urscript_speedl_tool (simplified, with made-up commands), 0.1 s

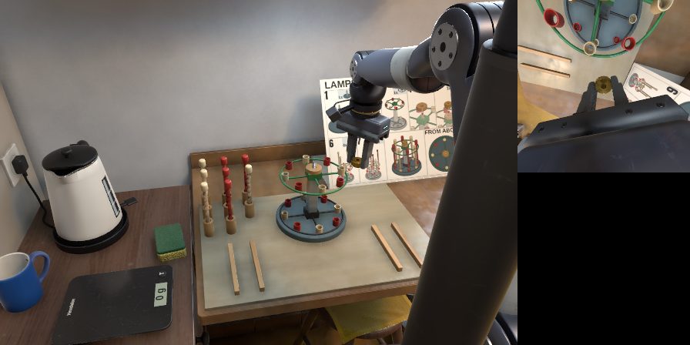R 226 477 812, 0 100 1, -67 -1 74, 28. Base. Camera 623, -1 53 85, 100 2 0

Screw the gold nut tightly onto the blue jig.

speedl(in_tool([0.098, 0.041, -0.125, 0.00, 0.00, -0.65]), a=5)
rq_move(252)
set_base([0.000, 0.000, 0.00])
